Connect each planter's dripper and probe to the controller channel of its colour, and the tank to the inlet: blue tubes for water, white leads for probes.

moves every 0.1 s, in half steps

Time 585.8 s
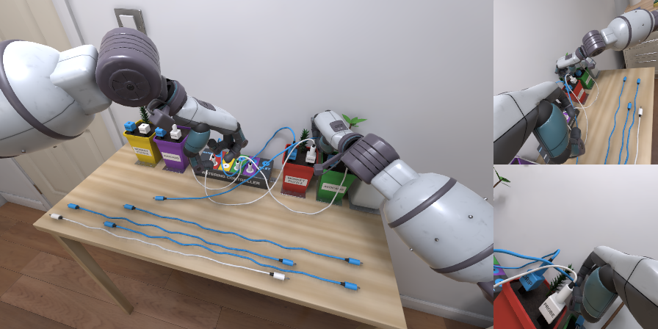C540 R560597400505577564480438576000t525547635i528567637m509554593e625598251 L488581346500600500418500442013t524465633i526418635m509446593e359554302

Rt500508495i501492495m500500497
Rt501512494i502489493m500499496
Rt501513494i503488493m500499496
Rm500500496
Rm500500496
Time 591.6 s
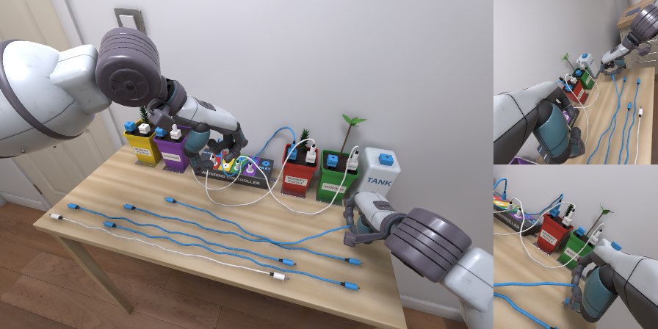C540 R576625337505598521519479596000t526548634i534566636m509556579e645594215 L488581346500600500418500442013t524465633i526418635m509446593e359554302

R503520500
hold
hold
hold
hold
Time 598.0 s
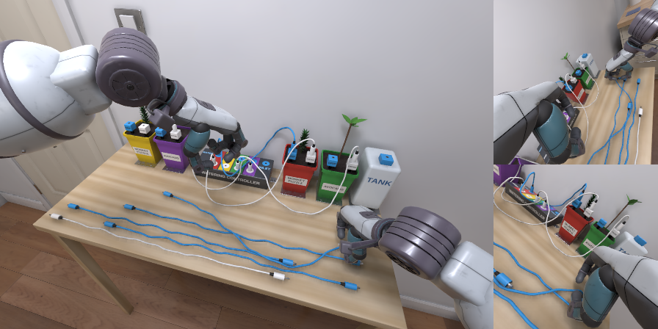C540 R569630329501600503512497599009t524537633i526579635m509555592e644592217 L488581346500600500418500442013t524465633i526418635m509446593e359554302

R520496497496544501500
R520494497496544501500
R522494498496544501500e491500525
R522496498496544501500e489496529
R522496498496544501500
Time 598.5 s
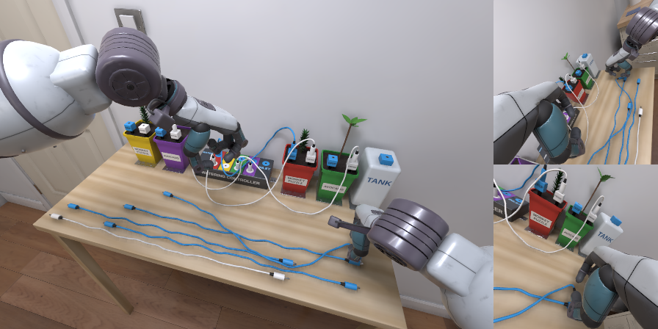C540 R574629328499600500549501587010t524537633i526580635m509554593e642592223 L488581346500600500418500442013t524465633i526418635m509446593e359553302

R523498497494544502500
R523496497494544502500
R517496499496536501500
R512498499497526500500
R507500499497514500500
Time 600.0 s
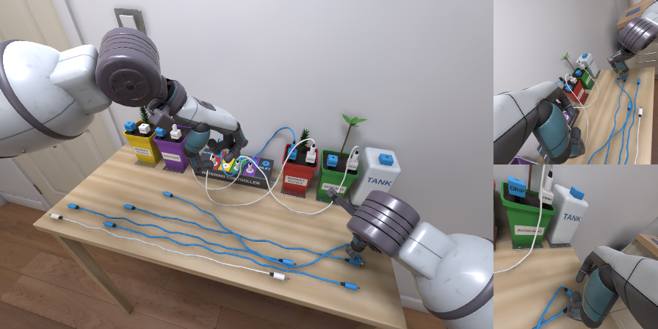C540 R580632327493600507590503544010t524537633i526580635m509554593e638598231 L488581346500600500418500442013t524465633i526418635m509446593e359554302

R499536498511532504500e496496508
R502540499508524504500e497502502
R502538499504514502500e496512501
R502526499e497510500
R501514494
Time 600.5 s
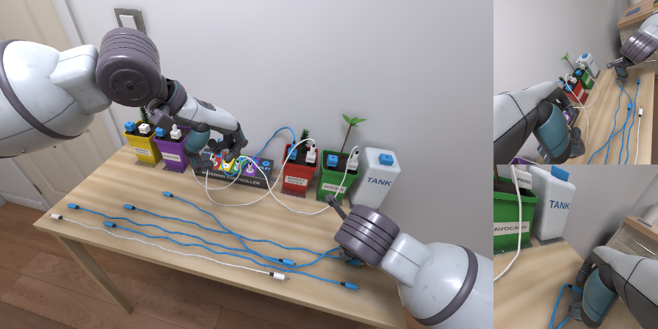C540 R580641327493599514596503527010t524537633i526580635m509554593e637599231 L488581346500600500418500442013t524465633i526418635m509446593e359554302

R501506489
R502502486
R503500488
R504500492
hold
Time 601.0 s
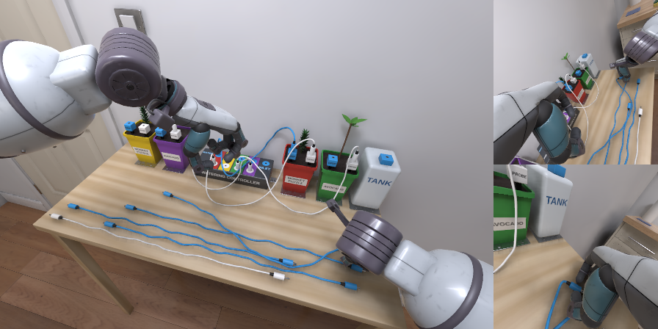C540 R580641324493599514596503527010t524537633i526580635m509554593e638599229 L488581346500600500418500442013t524465633i526418635m509446593e359554302

hold
hold
R499500498t500504500i500497500 L511502494504496499500
R499502498t500505500i500495500 L523502487509492495500
R500502497t500505500 L535502480514486492500
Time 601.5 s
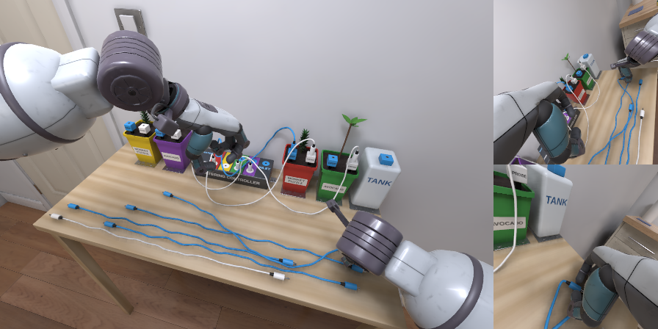C540 R580641324493599514596503527007t525539633i526578635m509554593e638599229 L490581345501600503420503440013t524465633i526418635m509446593e360554302

Ri501495500 L541502478519484488500
Ri501495500 L546502477521482488500
Rt500502500i501495500 L546502477520482490500e522494516
Rt500503500i499500500 L547502476520482490500e528492519
Rt500503498i500497498m500500499 L547504476520482490500e536492523
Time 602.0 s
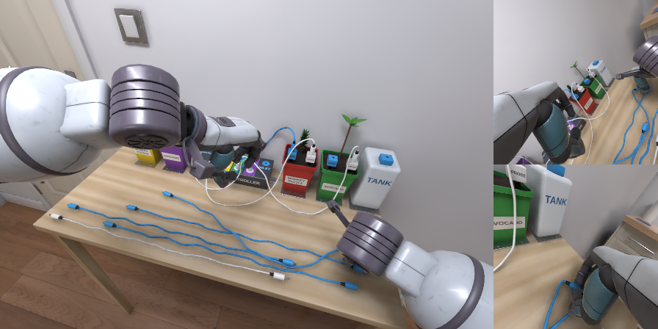C540 R580641324493599514596503527001t525542634i527572636m509554593e638599229 L502582340509598520431521430013t524465633i526418635m509446593e364553305

Rt501510495i502490495m500500496 L549504475520482490500e545496528
R501496502t501515492i503484492 L550504476519480488500e553498532
R496470505500498503500t502516492i503484491m500500496e501488507 L555506473516480485500
R492440509499494506500m500500496e506458508 L559504472512482483500
R489432509496480518500i502484491m500500496e519438488 L562502472506484482500
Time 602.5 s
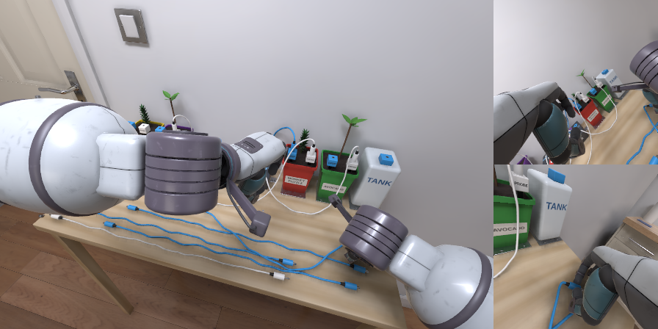C540 R579636325491599514596505529000t524544633i531570635m509554588e639596230 L515582334515592536447538424013t524465633i526418635m509446593e378552313

R488450501492466529500t502516492i499485491m500500496e528452461 L560506473501486482500
R490464500491458537500m500500496e530474444 L561506478494488482500
R491472502491456540500e524484446 L561506480488492481500
R491478502491456540500i497486492m500500496 L558506483484496479500
R488478501491456540500 L552506485481498479500
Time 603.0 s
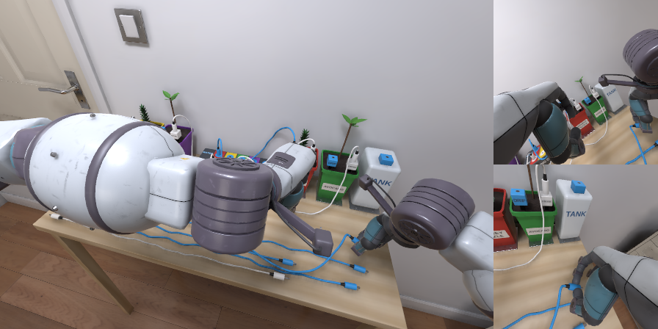C540 R575626325461592498576533557000t522544633i532569635m509555582e644588220 L531583328527591532461541417013t524465633i526418635m509446593e394556320

R487482500492456542500 L546506487478498479500
R488484501492456542500i502484490m500501498 L546504487477500480500
R490486503494456541500 L546504487478500482500
R487486503492456539500 L546506487478500482500e525528509
R487488503491458540500 L544508488478500482500e523528507
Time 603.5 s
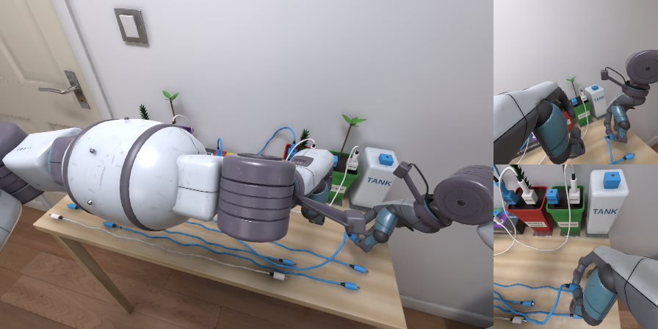C540 R571621324439574472534557575000t523544633i533569635m509556579e645591217 L544585324542589514468530410013t524465633i526418635m509446593e402564323

R484488502491458540500 L544508488480500480500e521534507
R484486502491456540500 L547510489478500479500e522538506
R484488502492456539500 L547520489480500480500
R482488504491456537500 L542536492483500485500
R481490502491458537500 L534552499490500490500
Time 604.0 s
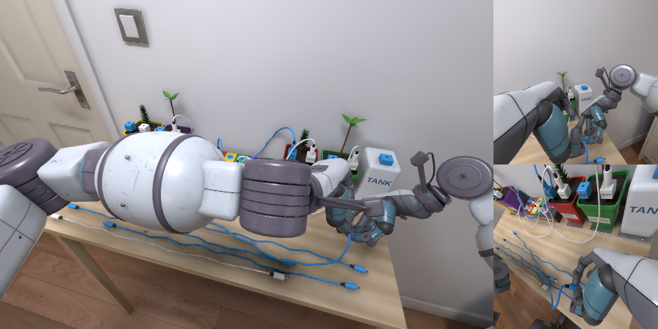C540 R567616323435549442484566574000t522544633i533569635m509556579e639598228 L556589320556583499472518406013t524465633i526418635m509446593e408574324

R481490502491462535500 L524554502495500494500
R486490501492468529500e470518549 L515550503e504534499
R490492500495480516500 L505550506e495528496
L497554510500500500500e486530495
L495550509
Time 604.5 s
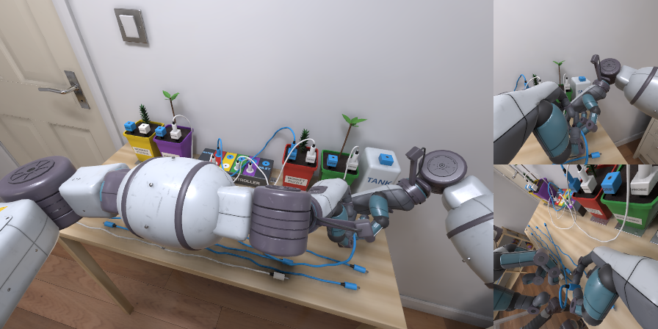C540 R564614322442533426455563564000t522544633i533569635m509556579e633602237 L559602321558581497472516405013t524465633i526418635m509446593e409583324

L493540508
L496524505
hold
hold
hold
hold
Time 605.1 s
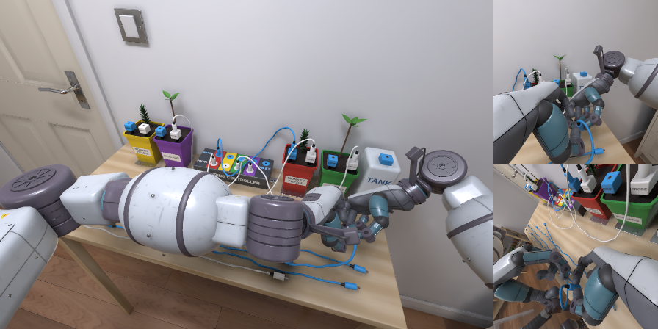C540 R564614322442533426455563563000t522544633i533569635m509556579e633602237 L559608323558581497472516405013t524465633i526418635m509446593e407587323

hold
L500504497505494496500
L502508496509488493500
L502516493514482489500
L505516494517478486500e528540496
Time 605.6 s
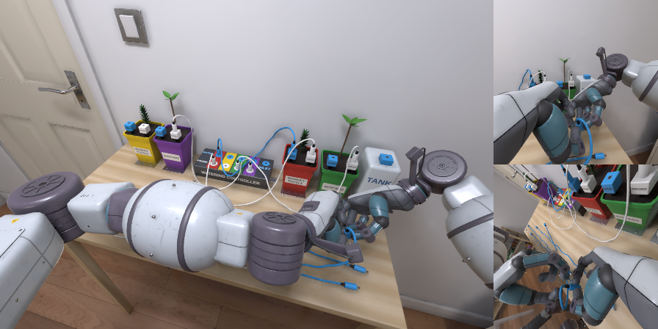C540 R564614322442533426456563563000t522544633i533569635m509556579e633602237 L559609322562578508482524405013t524465633i526418635m509446593e409591323

L505518494519474485500e535544496
L505518494521474484500e538546496
L504516492517478486500
L504512495513484490500
hold
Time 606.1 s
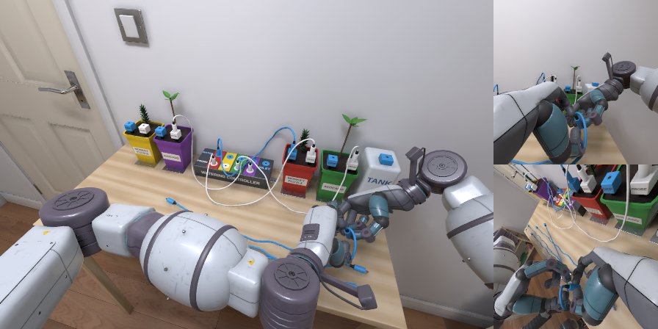C540 R564614322442533426456563563000t522544633i533569635m509556579e633602237 L560612322567568529502538407013t524465633i526418635m509446593e417601322

hold
hold
hold
L506506501503498490500t500497500i500503500
L510510500506496482500t500495500i500505500
L512514499508494478500e507542487
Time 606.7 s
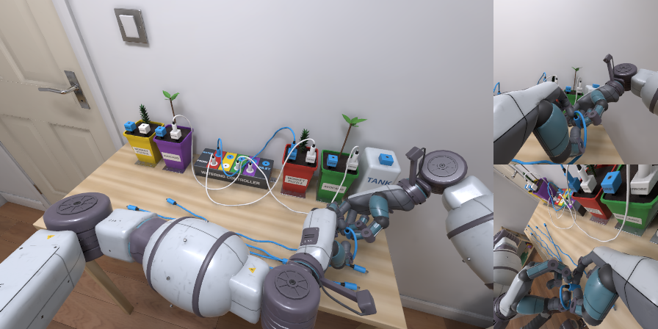C540 R564614322442533426456563564000t522544633i533569635m509556579e633602237 L561613322570564532506539408010t524463633i526420635m509446593e418605320

L513510500508494478500i500499500e506538488
Rt506516492 L510508500506496485500i500499500
hold
L504504499t500498500i500499501
Lt500497500
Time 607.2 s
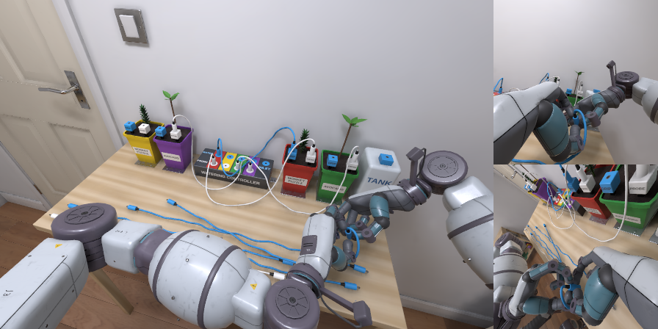C540 R564614322441533426456563563000t522544633i533569635m509556579e633602237 L563613322575554537513543410006t524460633i526420634m509446593e419611319

Lt500497500
Lt500497500
Li500499501
Lt500498500
Lt500498500
L503504500
Lt500498500
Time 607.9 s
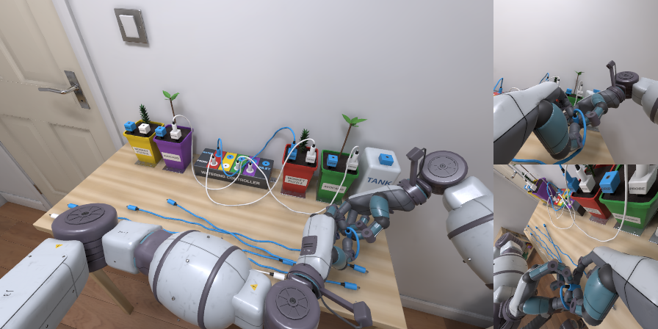C540 R564614322441533426456563563000t522544633i533569635m509556579e633602237 L563614322576554537513543410002t525455633i526419634m509446593e419611319

Lt500498500
hold
Lt500498500
hold
Lt500498500
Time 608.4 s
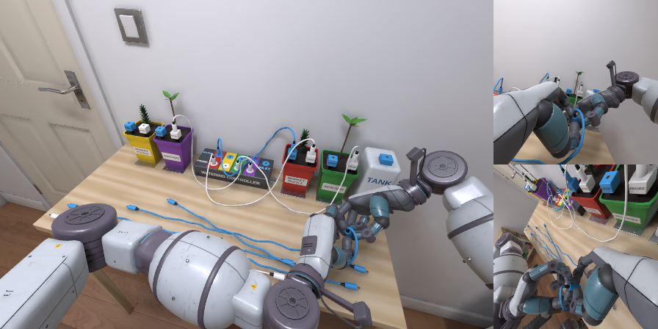C540 R564614322441533426456563563000t522544633i533569635m509556579e633602237 L563614322575554537513543410000t525453633i526419634m509446593e419611319

Lt499498500
hold
Lt500500499i500502500
Lt502491494i502510496m500500497
L500500500500500500500t503483489i503518492m500501496
Lt504480488i504520491
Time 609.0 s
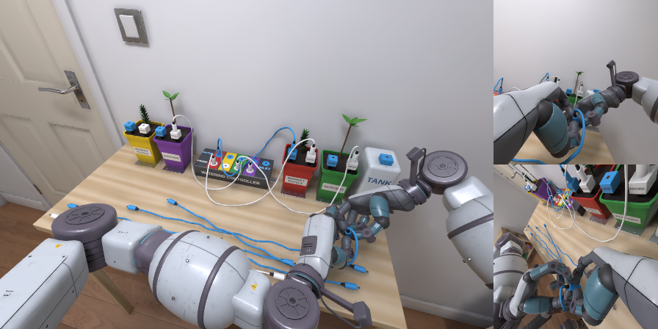C540 R564614322441533426456563564000t522544633i533569635m509556579e633602237 L563614322576554537513543410000t524451632i527422633m509446590e419611319

Lm500500496
Li503519491m500500496
Lm500500496
Lt504487494i503518490m500500496
Lm500500496
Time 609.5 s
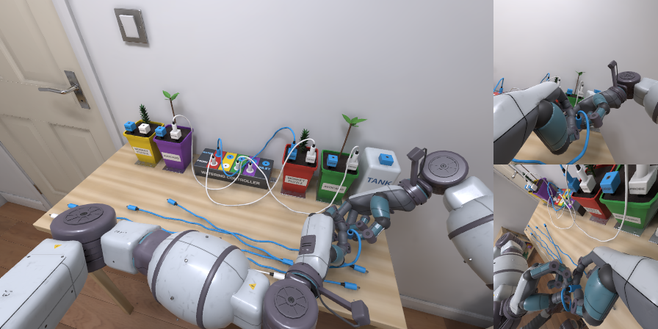C540 R564614322441533426455563564000t520544633i533568635m509556579e633602237 L562614323576554537514543411000t524441627i528427632m509446584e418611319

Rt509517491 Lt504488494i503517491
Lt501494496i497514493m500500499
L508502494t500508502i496504498m500500505
L506504495t500521504i498492503m500501509
L505504494498502501500t500524505i498488503m500501509
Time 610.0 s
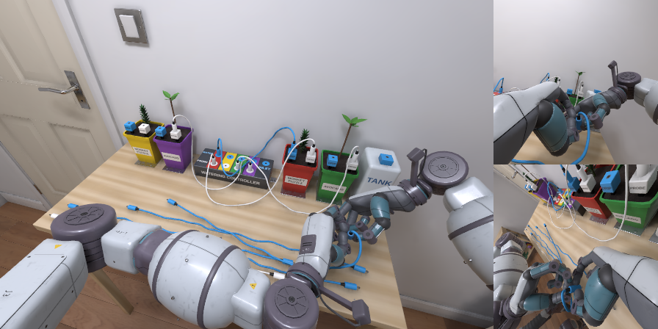C540 R564614322441533426456563564000t520544633i533567635m509556579e633602237 L562614323576554537514542410000t522446628i528428632m509447586e419611319

Lt501524506i498488504m499499507
L504502499t502511502i498491503
Li498493503
hold
Li498496503
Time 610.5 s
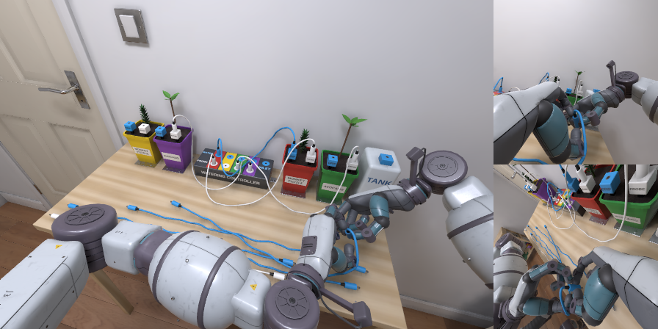C540 R564614323441533426456563564000t522543633i533568635m509556579e633602237 L563614322576554536513542410016t524467633i526416635m508446593e419611319

Lt500499500
Li499501501
Li499502500
L496500498t500499500i500503499
L490498497i500504499
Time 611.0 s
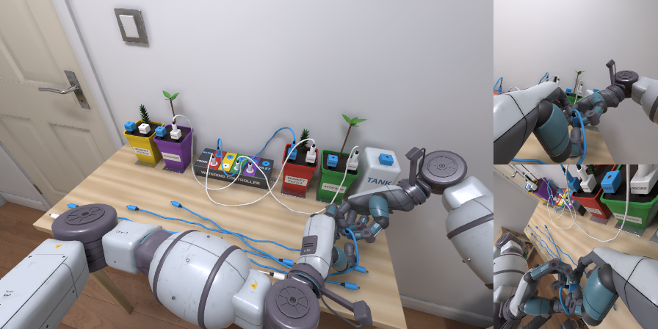C540 R564614322442533426456563563000t523543633i533568635m509556579e633602237 L563614322576555536513542410015t525466633i525414637m508446593e419611319

L486496495i500505499
L486496495
L489496496i500504498
Li500501499
hold
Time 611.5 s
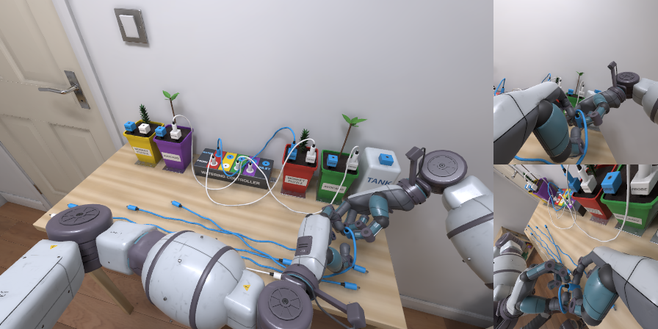C540 R564614322442533426456563564000t523543633i533568635m509556579e633602237 L560613321576555536513542410012t525465633i526419635m508446593e416611318

Lt499501500
hold
hold
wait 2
L501500502502500499500
L508502504502500496500t500497500i500504500e503502500
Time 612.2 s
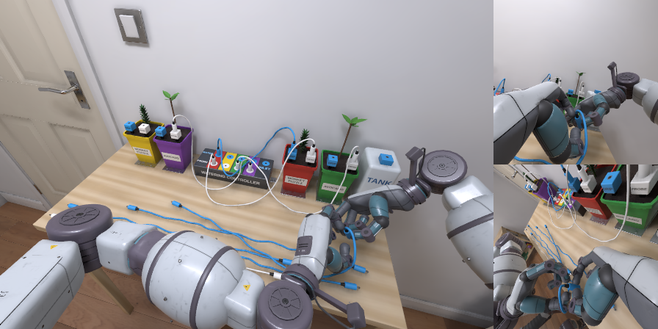C540 R564614322442533426456563564000t524543633i533568635m509556579e633602237 L560613322576554536513542410013t524465633i526419635m508446593e416611318

L512504506504502492500t500495500i500505500e503506498
L514506505502502493500e505508496
L511506504i500499500e506508498
L508504501499500498500e507504499
Lt500499500
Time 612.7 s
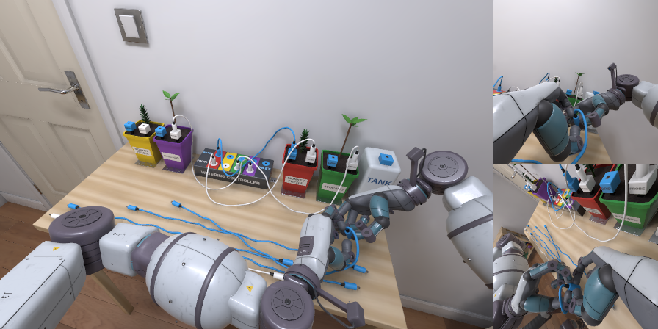C540 R564614322441533426456563564000t523543633i533568635m509556579e633602237 L562613323578551537514543411007t524460633i526421634m508446593e417612318

Lt500498500
L504502499t500497500
Lt500497500
Lt500497500
Lt500497500
hold
Lt500498500
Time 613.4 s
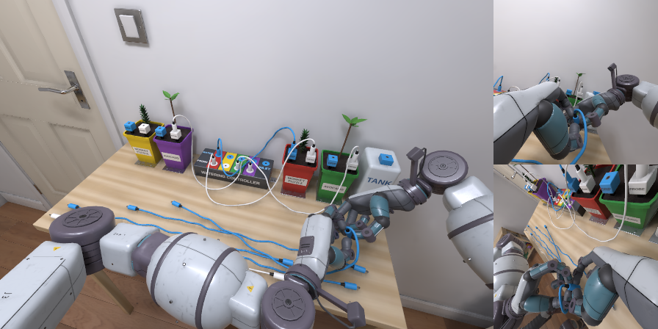C540 R564614322441533426456563564000t523543633i533568635m509556579e633602237 L563613323578550537514543411001t524455633i526421634m508446593e417612318

Lt500497500
hold
Lt500497500
Lt500497500
hold
Lt501498498i501504499m500500499
Lt502489493i502512495m501500496
L506502501t503484489i503518492
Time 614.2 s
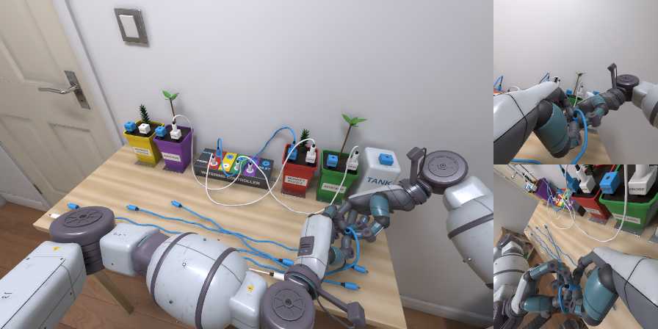C540 R564614323441533426456563564000t523543633i533568635m509556579e633602237 L563613323578550537514543411000t524451632i526422634m508446592e417612318

Lt502487492i502514494m500500496
Lt502489495i502512496m500500496
Li502512495m500500496
Li503513494m500500496
Lm500500496
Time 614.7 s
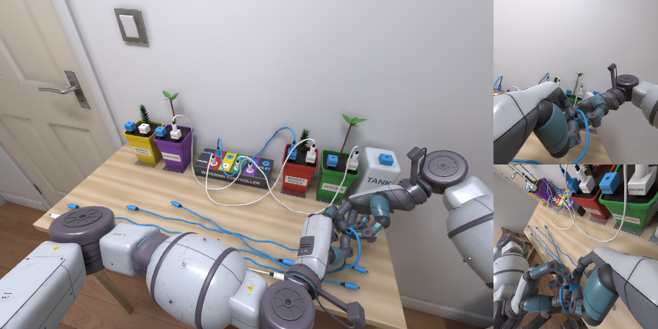C540 R564614323441533426456563564000t522544633i533568635m509556579e633602237 L563613323578550536514543411000t524449630i526423634m509446585e417612318

L500500500t503489495i503514493
Lt503488495i502515493m500499498
Lt503487494i502516492m500499498
hold
Lt503486493i503517491
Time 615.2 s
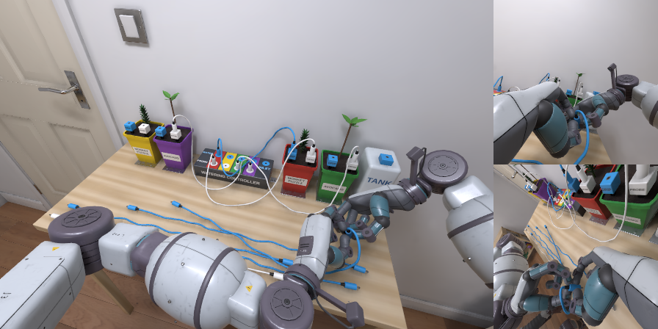C540 R564614323441533426456563564000t522544633i533568635m509556579e633602237 L562613323578551536514543411000t524450631i526423635m509445581e417612318

L500500500
Lt504485492i504518490m500500499
Lt504483492i504519490
hold
Lt503482491i502520488m500500499
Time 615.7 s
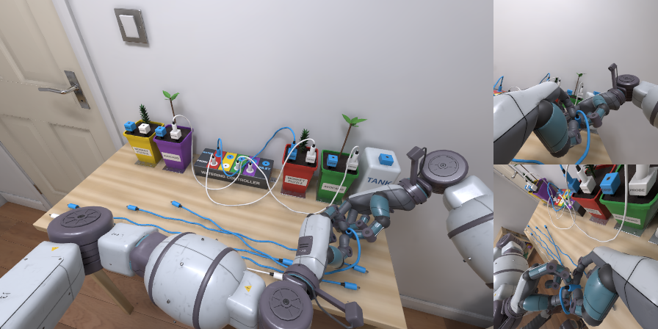C540 R564614323441533426456563564000t522543633i533568635m509556579e633602237 L562613322578551536514543411000t524449632i529423636m509445580e416612318

hold
L507500499t503493497i499512493
L508502494t500511504i493496502m500501504
L508504494t502514504i494493503m500501505
Lt502515504i497491503m500501506
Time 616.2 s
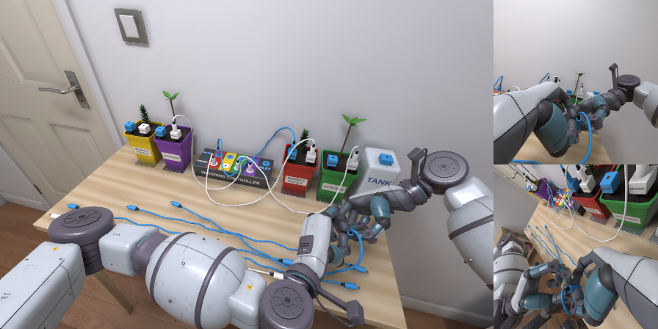C540 R564614322441533426456563564000t520544633i533567635m509556579e633602237 L562613323578551536514542411000t522449630i529425634m509446584e417613318

Lt503512504
Lt501507501i499495501
L504502499t500508500i498492501m500500503
Lt500507500i497491501m500500504
Li497491501m500500505
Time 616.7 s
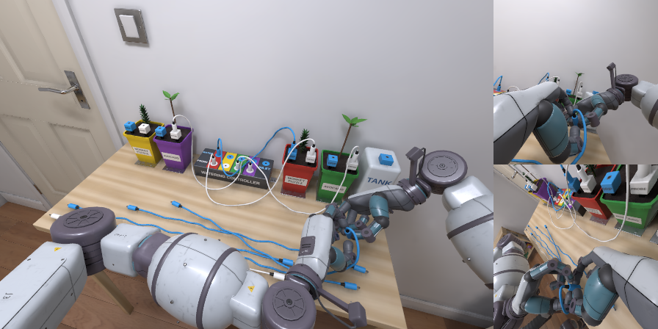C540 R564614322441533426455563563000t523543633i533568635m509556579e633602237 L563613323578551536514543411012t524463632i526414635m509446589e418613318

Lt500503501i497495500m500500504
Li499501500
Li500504500
L497500500i501506500m500500501
L496500498
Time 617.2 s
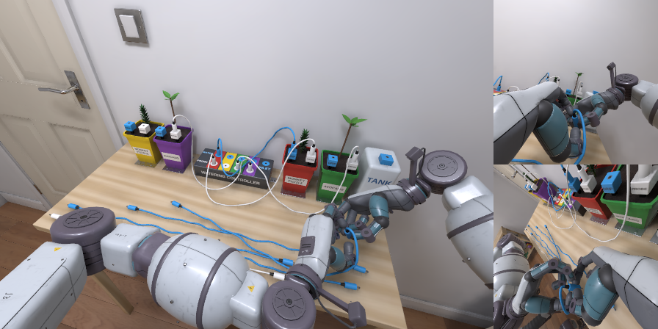C540 R564614322442533426455563563000t523543633i533568635m509556579e633602237 L563613323578551536514543411014t524465633i525415636m509446592e418613318

L490498497t501501500i501504500
Rt508518491i498486491 L485496494
L481496495i500503499
L481496495e483492501
Ri503486492 L485496497
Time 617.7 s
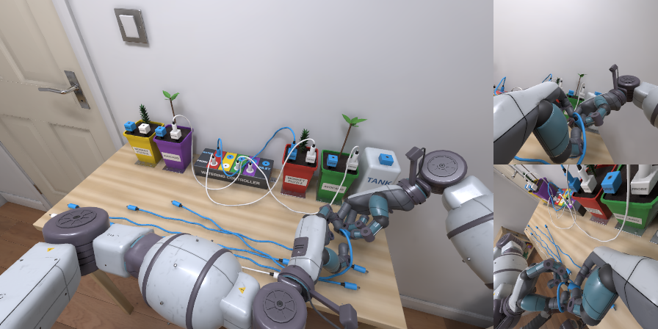C540 R564614322442533426455563564000t526543633i527569635m509556579e633602237 L559612322578551536514543411013t525466633i526418635m509446593e414612317

Lt499500500
Rt504518491
hold
hold
Rt503517491i503486491 L501498502501506507500
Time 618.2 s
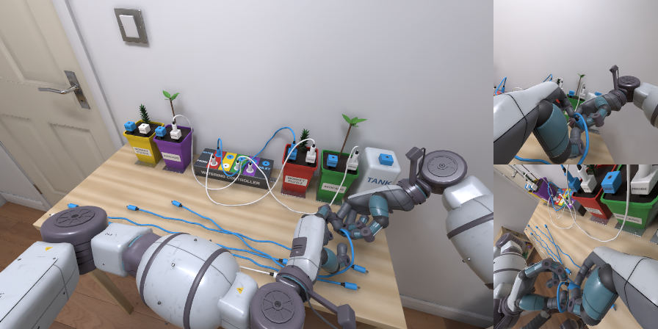C540 R564614322442533426455563564000t526543633i528569636m509556579e633602237 L559612321578551536514542411013t524466633i526418635m509446593e414612318

L502496503501514514500
L503494508500522520500
L505494509498528524500e464430515
L509492511498530527500e468416517
L509492511499530528500
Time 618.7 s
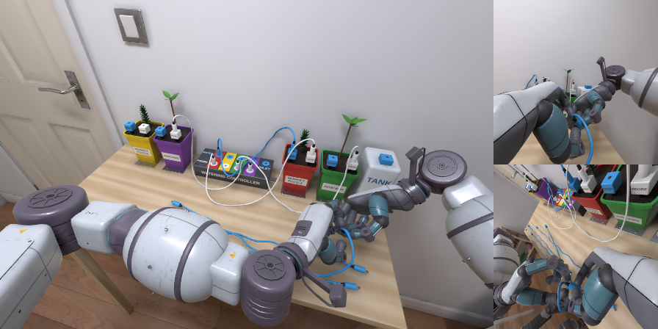C540 R564614322442533426455563563000t525543633i527569635m509556579e633602237 L560612323573566520486543411013t524466633i526419635m509446593e407599321

Rt502517492 L506492508498526524500
L502496506498518517500i500499500
L502498503499510508500
hold
hold
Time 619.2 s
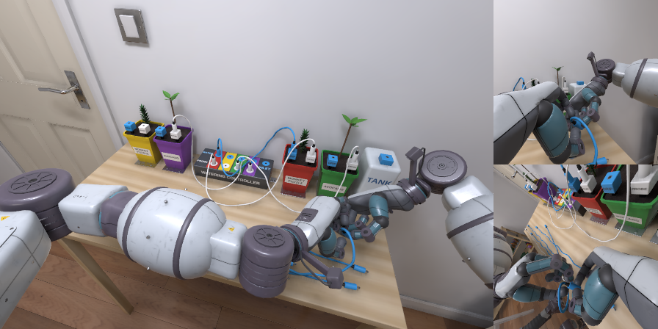C540 R564614322442533426456563563000t524544633i527570636m509556579e633602237 L561611323567573512472540413013t524466633i526418635m509446593e405589322

Ri503485490
hold
L503502500499502506500t500497500i500503500
L508506501497504515500t500495500i500504500
Rt502516492 L514506502496504518500i500504500
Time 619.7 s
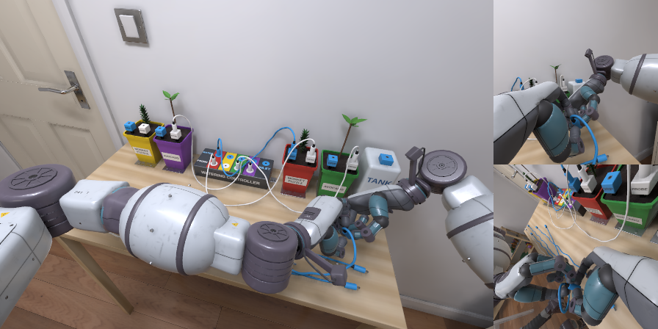C540 R564614322442533426456563563000t523544633i530569635m509556579e633602237 L561613323563577510468537413008t524462633i526421635m509446593e406586323

L513506500i500504500
L507506499500502503500i500504500e510492503
Lt500499500i500504500
Lt500498500i500499500
Lt500497500
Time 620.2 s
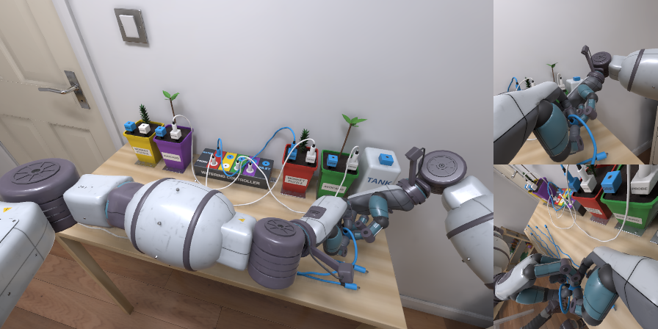C540 R564614322442533426456563563000t522544633i530569635m509556579e633602237 L563613323561579509466536413004t524460633i526424635m509446593e408583324

L502502499t500496500
Lt500496500
Lt500496500
R500500500 Lt500501500
Lt501497497i501505498m500500499
Lt502489493i502513494m500500496
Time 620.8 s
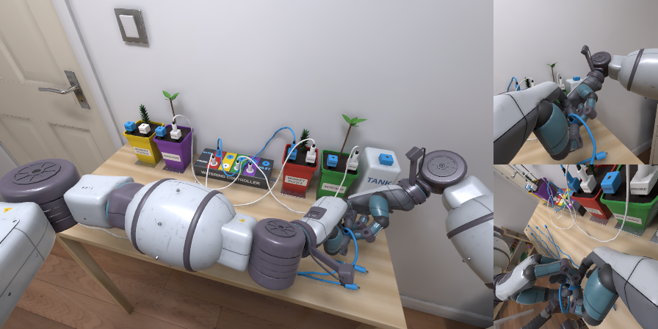C540 R564614322442533426455563563000t522544633i530569635m509556579e633602237 L563613323561579509466536413001t524456633i527423635m509446593e408583324

Lt503480489i504519490
Lt502484492i502514493m500500496
Lt501488495i501510496m500500496
Lt501489495i499509496m500500496
Lt502491496i501507497m500500496
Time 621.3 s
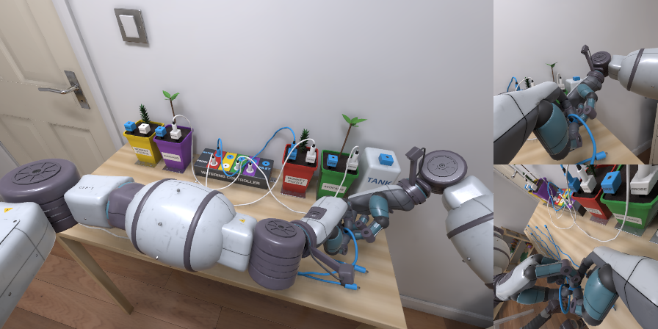C540 R564614322442533426456563563000t522544633i530569635m509556579e633602237 L563614323561579509466536413000t524454632i527426634m509446586e408584324

Lm500500496
Lm500500496
Lm500500496
Rt502515492
Lm500499498
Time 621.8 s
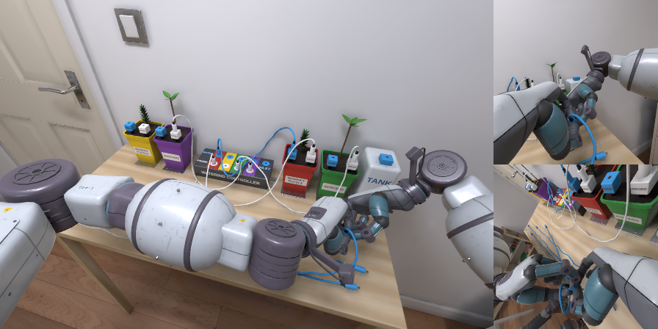C540 R564614322442533426456563563000t522544633i530569635m509556579e633602237 L563614323561579509466536413000t524454633i527426634m509446580e408584324

Rt501509496i500490494
R502502499t501502499i500498499
Rt500499500i501500500
R504504499i501501500 Lt502490495i502508497m500499499
R504504499t500499500 Lt502488493i502510495
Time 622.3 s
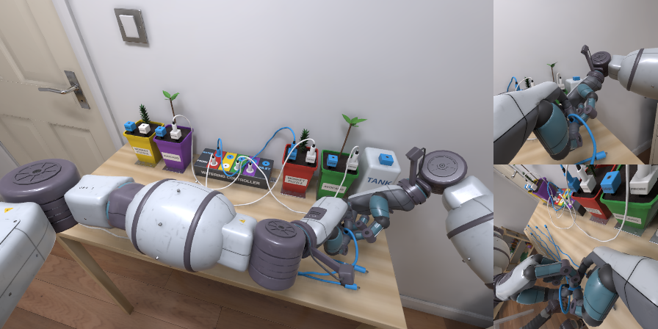C540 R564614322442533426455563563000t522543633i530571636m509556579e633602237 L563614323561579509466536413000t524455633i527426634m509445579e409584324

R507506499t500499500i499501500 Lt502487493i502511495
R516510501t500496500i499504500 Lt502491496i501507497
R528516503t501491500i498510499m500499506
R539518510t502491501i497512499m500498509
R542514518t502495500i497508499m500498509
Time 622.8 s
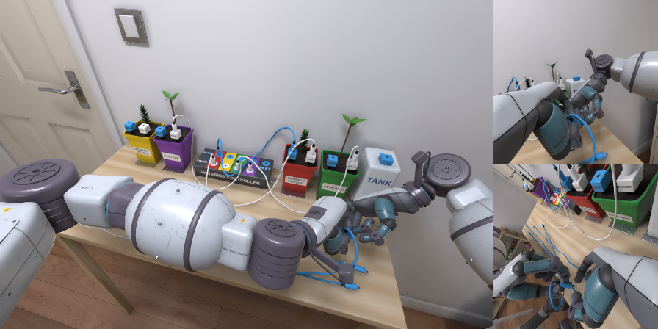C540 R569617323442533426455563563012t523535633i528580635m509554584e633603237 L563614323561579509466536413000t524454633i527426634m509444578e408584324

R536510520t501500500i498502500m500500508
R520504512t501501500
Rm500501504
hold
hold
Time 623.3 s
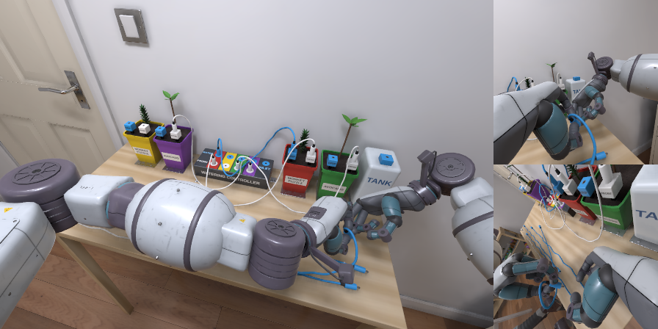C540 R574618326442533426456563563013t524534633i526582635m509554592e632603238 L563614323561579509466536413000t524454633i527426634m509444578e408584324

R508496494
R517492486
R528486478
R532484475
R530484479 Lt501492496
